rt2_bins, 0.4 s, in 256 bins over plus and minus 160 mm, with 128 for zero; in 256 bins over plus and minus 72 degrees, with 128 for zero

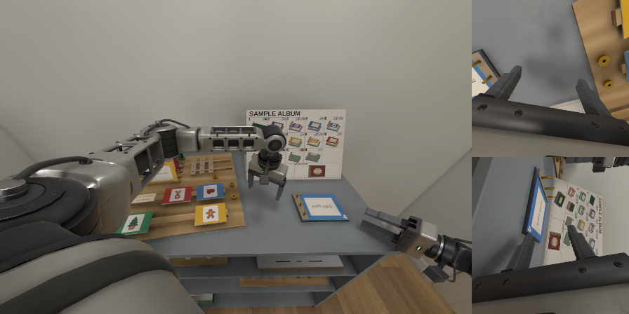R 567 -100 66, 12 97 -21, -17 23 96, 56. L 459 202 79, 0 0 -100, -12 99 0, 92. Base. Camera 109 53 505, 63 49 -60, 62 -79 0

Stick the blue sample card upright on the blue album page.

0 128 128 128 128 128 128 124 91 200 132 128 128 87 42 128 128 128
